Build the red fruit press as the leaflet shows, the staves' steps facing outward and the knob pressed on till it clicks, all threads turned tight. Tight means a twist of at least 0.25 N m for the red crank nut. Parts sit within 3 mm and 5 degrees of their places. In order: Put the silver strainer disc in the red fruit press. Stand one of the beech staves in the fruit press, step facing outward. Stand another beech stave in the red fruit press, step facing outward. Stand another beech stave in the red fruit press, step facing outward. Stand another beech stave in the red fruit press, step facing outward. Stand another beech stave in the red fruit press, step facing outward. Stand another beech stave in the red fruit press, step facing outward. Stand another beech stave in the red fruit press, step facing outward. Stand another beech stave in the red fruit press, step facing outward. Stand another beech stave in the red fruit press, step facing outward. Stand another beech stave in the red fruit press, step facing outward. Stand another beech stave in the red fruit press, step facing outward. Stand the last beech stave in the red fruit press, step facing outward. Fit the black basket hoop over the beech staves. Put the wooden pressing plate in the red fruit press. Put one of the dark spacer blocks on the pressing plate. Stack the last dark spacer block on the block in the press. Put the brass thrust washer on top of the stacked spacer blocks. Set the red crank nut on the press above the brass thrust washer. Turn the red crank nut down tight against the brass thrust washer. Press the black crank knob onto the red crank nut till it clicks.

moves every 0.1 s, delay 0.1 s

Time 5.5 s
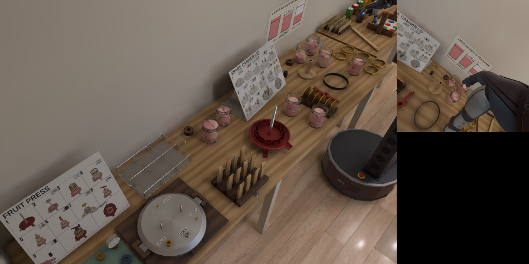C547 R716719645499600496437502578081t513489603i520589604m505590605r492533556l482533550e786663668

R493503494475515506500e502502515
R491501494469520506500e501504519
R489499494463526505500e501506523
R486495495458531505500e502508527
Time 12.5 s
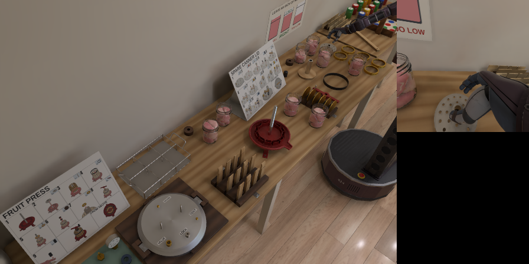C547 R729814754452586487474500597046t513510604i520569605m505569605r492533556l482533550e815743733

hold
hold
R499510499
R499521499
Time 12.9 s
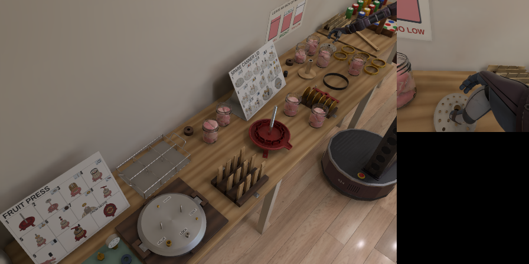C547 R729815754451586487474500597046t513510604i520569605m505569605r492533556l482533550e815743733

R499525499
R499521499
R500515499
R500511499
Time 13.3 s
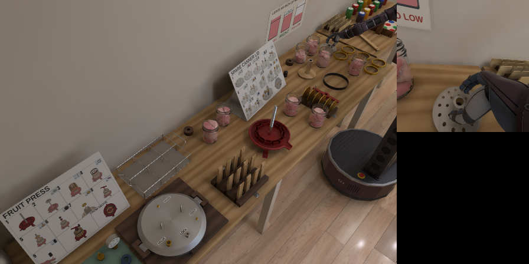C547 R729824754452586487474500597046t513510604i520569605m505569605r492533556l482533550e813750732

R500506499
hold
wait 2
Rt500506500i500495500m500495500
hold
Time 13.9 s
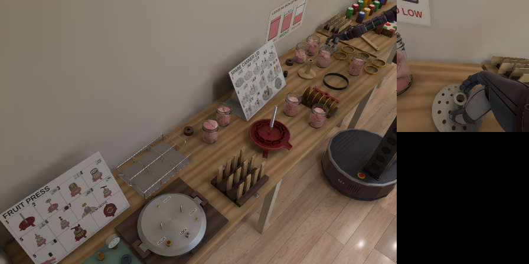C547 R729826754452586487474500597046t513510604i520569605m505569605r492533556l482533550e813752731

Ri500495500m500495500
Rt500504500i500495500m500496500
Rt500503500i500495500m500496500
Rt500503500i500495500m500496500
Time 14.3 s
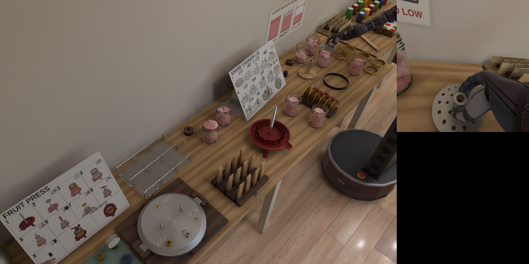C547 R729826754452586487474500597034t513516604i520562605m505563605r492533556l482533550e813752731

Rt500504500i500495500m500496500
Ri500495500m500496500
Rt500504500i501500500m500496500
Rt500499500i500501500m500496500
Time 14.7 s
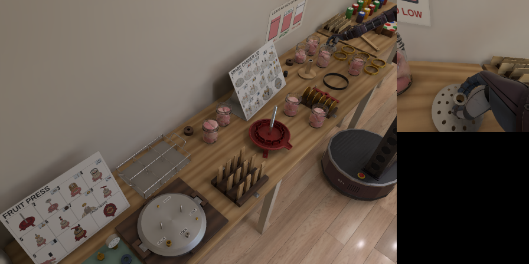C547 R729826754452586487474500597025t513520604i520557606m505557605r492533556l482533550e813752731

Rt500503499i500497499m500499499
Rt500512497i499492498m500496498r500500498l500500498
Rt501514497m500495498l501500498
Rt501511498i499495499m500496499r500500497l501500498
R500495499t501512497i499494498m500495498l501500498
R500489499t501514496i499492498m500493498r500500498e500489502
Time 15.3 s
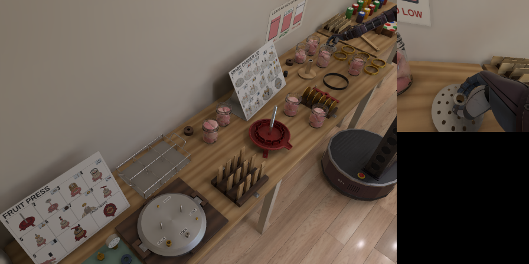C547 R729826754452586487474500597022t513521604i520556605m505556605r492533554l483533548e813752731

R500481499t502516496i499491498r500500498l500500498
R500476499t502518495i499491498m500492497r500500498l500500498
R500479499t503520494i498490497m499491496r500500498
R500488499t503520493i498489496m499490496r500500498l500500498
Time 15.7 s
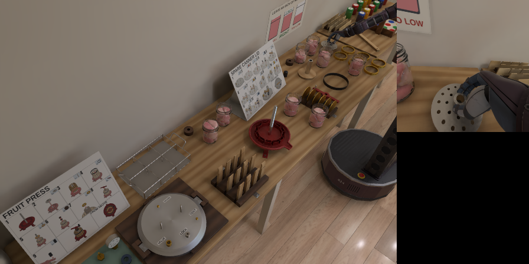C547 R729819754452586487474500597021t512522604i520555605m505556605r492533551l482533546e814747732

Rr500501498
Rl500501498
hold
R501495497
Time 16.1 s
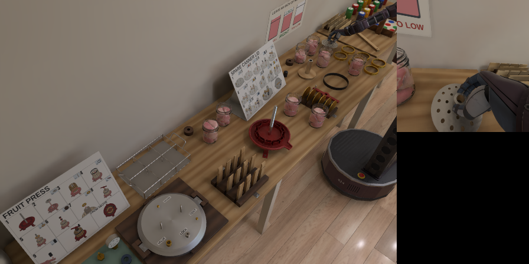C547 R729818754452587487474500597020t513522604i520555605m504556605r492534549l482533544e814746732

R509477491501495499500r500501499l500501499
R517457484501490499500
R522446479501487499500e535459501
R522444477501486499500
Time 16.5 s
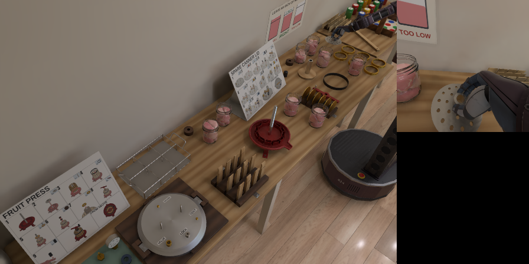C547 R732810751453587485468500595020t513522604i520555605m504556605r492535548l482535543e820740733

R521445478501486499500t501520494r499501499e536466493
R521446478501486498500e538476490
R522444478502486498500e539479487
R522444478502486499500
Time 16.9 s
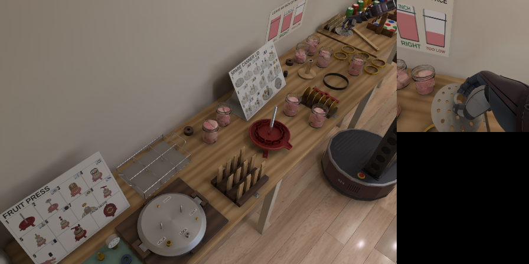C547 R742785742459588477449499586020t513522604i520555605m504556605r491536547l482535542e835726730

R522444478501486499500e535486484
R521445478501486498500
R521445477501486498500
R520448478501486499500
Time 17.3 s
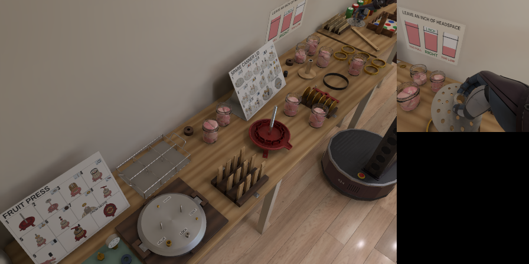C547 R750766734465589473436498576020t512522604i520555605m504556605r491536547l482535542e848720724

R513467485500491499500
R505486494
hold
hold
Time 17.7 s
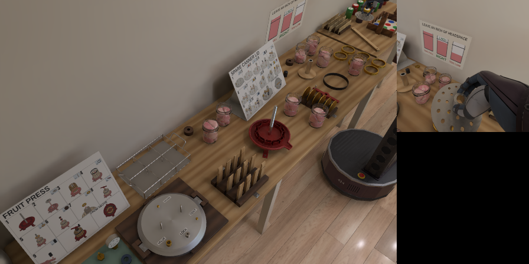C547 R756752728470590469426498568020t512522604i520555605m504556605r491536547l482535542e854719721

hold
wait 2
R498499499
hold
hold
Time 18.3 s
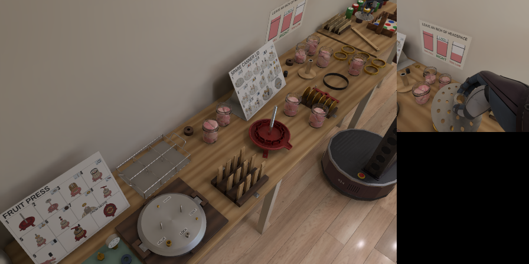C547 R756752729470590469426499568020t512522604i520555605m504556605r491536547l482535542e854719721

hold
hold
Rt503521493i498490497m501491497 B500503501
B500508503
B500515505
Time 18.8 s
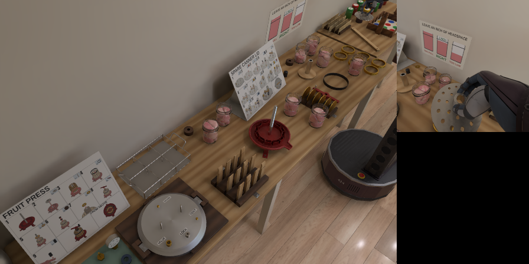C547 R756752729470590469426498568021t512522604i520555605m505556605r491536547l482535542e853718721

B500521507
B499526508
B499532510
B499538513
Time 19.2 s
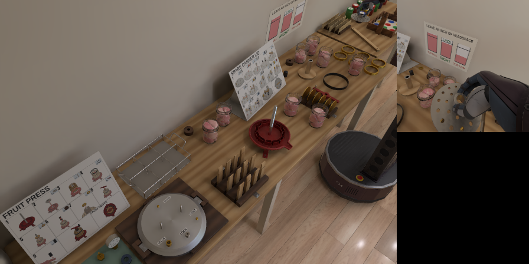C547 R749752724470590469425499567021t513522604i519555605m505556605r491536547l482535542e845718717

B499543515
B499547516
B499552517
B499556519
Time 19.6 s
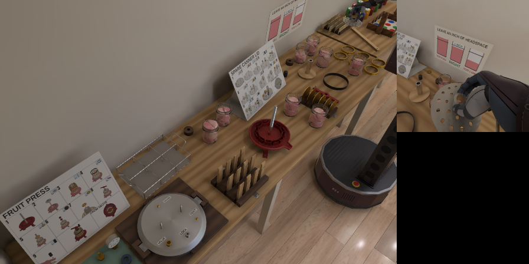C547 R730752709472590467422499563021t513522604i519555605m505556605r491536547l482535542e828718707

B498561520
B498564521
R500499498 B497568523
B497570524
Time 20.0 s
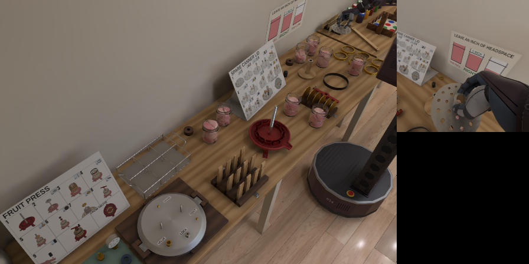C547 R706752689474590466419499559021t513522604i519555605m505556605r491536547l482535542e804718692

B497572524
B498573524
B498576525
B498577526
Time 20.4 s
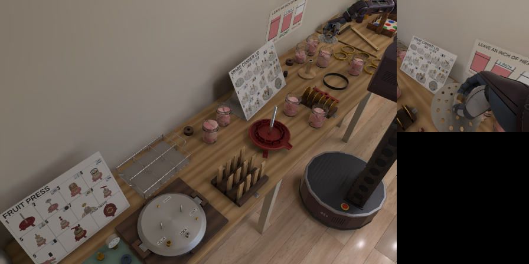C547 R680753662476590464415499553021t513522604i519555605m505556605r491536547l482535542e777719672

B497577526
B497578526
B497576525
B498575525
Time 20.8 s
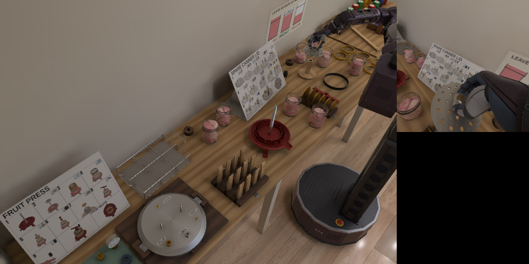C547 R652753631479590462411499546021t513522604i519555605m505556605r491536547l482535542e749719649

B498575525
B498571524
B497569523
B497566522
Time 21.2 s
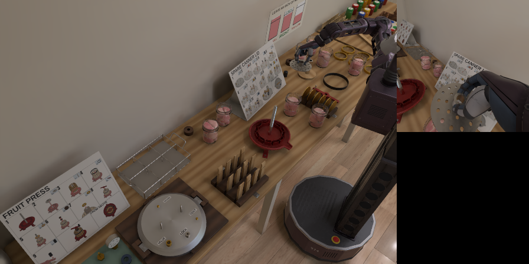C547 R628753599482590461408499540021t513522604i519555605m505556605r491536547l482535542e724719624

B498562521
B498559520
B499556519
B499550517
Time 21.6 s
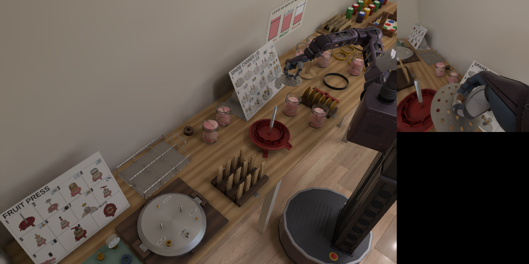C547 R613752575484590460406498535021t513522604i519555605m505556605r491536547l482535542e704719602

B499546515
B499541513
B499536512
B499530510
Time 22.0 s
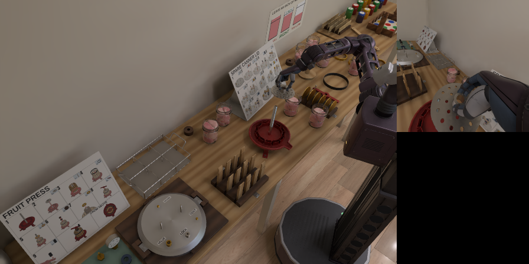C547 R598753550486590459404499530021t513522604i519555605m505556605r491536547l482535542e690719585

B499524508
B500519506
B500512505
B500507503
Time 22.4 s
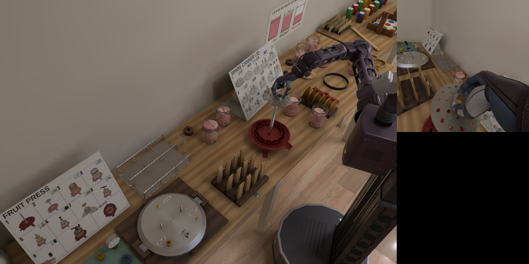C547 R592752538487590459404499527021t513522604i519555605m505556605r491536547l482535542e683719575

hold
hold
hold
hold
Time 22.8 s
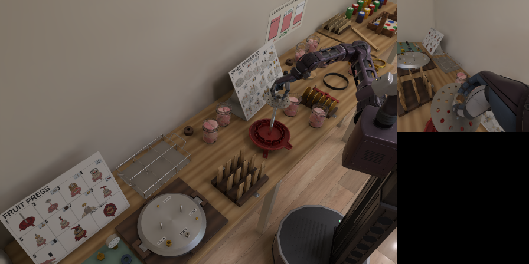C547 R591753536487590459404499527021t513522604i519555605m505556605r491536547l482535542e682719573

R500499499
R500503504500501500500
R501508509
R501515507500501500500
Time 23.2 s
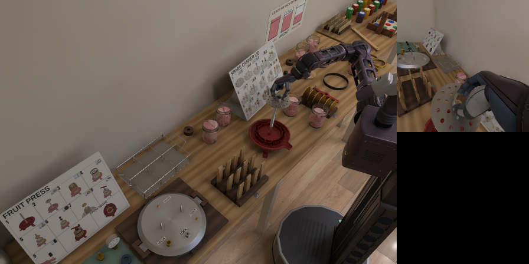C547 R591753537487590459404499527021t513522604i519555605m505556605r491536547l482535542e682719574

R501519502
R500515498
hold
hold
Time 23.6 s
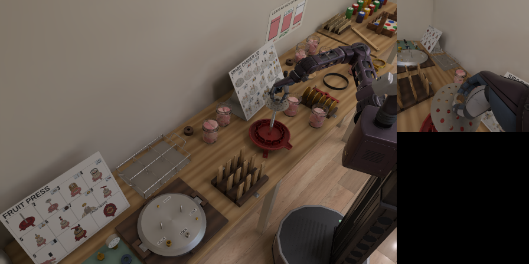C547 R591760539487590459404499528021t513522604i519555605m505556605r491536547l482535542e683722574

hold
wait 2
R500498500
Ri499490498m499490496
hold
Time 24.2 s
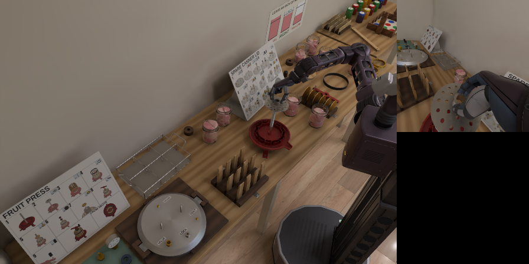C547 R591760539487590459404499528021t513522604i519555605m505556605r491536547l482535542e683722574

hold
hold
R500504499
R500509500501500500500
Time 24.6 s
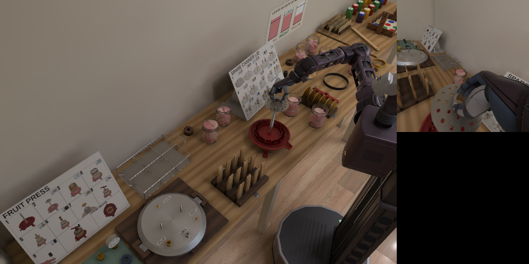C547 R591760539487590459404499528020t513522604i520555606m504556605r491536547l482535542e683722574

R500512500
R500514499
R500523499
R500533499
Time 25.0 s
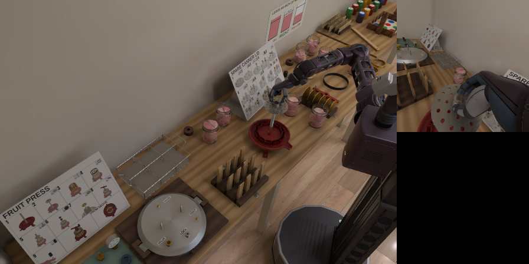C547 R591765539487590459404498528020t513522604i520555606m504556605r491536547l482535542e682723574

R500542499
R500545498
R501546498
R501547498
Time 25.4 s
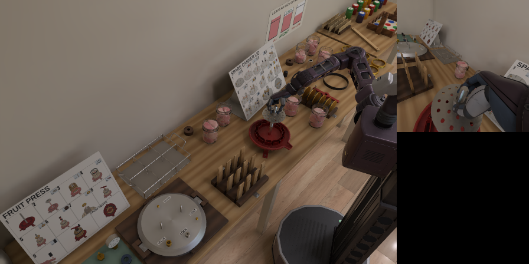C547 R591781539487590459404498528020t513522604i520555606m504556605r491536547l482535542e680728575

R500547498
R500547499
R500545499
R501542499
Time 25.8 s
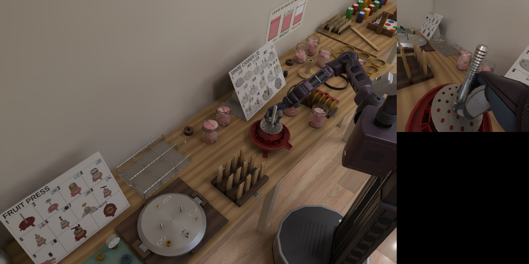C547 R591800539487590459404498528020t513522604i520555606m504556605r491536547l482535542e676735575

R501531498
R501518499
R500507499
hold
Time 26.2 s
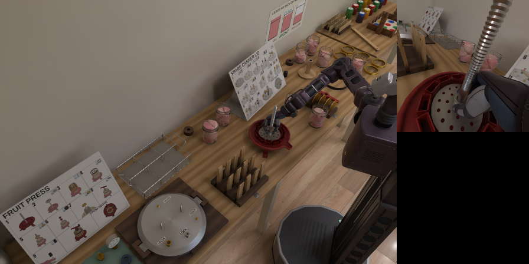C547 R591814539487590459404498528020t513522604i520555606m504556605r491536547l482535542e673742575

Rt501520493i499490496m501491496
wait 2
R500501498t500510498i499495499m500495499
Rt500500501i499500500m499500500
Rt500498500i499502500m499502500
Rt500496500i500504500m500504500
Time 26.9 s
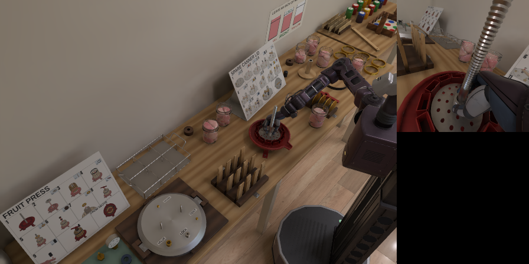C547 R591814539486590459404498528022t513521605i521555605m505556605r491536547l482535542e673742575

Rt500493499i500509500m500507500r500500501l500500501
Rm501507500r501497503l500498504
Rt500497500i499504500m501503501r500499505l500499503
Rr500499503l501498503
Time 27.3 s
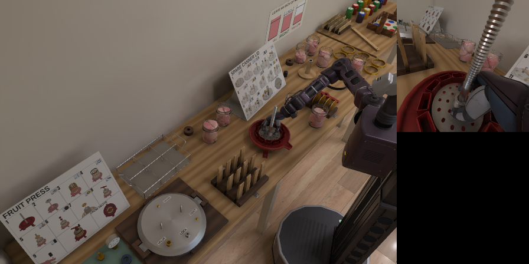C547 R591814539487590459404498528036t513515604i520563605m505563605r491535548l481534544e672743575

Rt500501500r500500502l501500504
Rr500500502
R500486499
R500463500r500500502e508478502
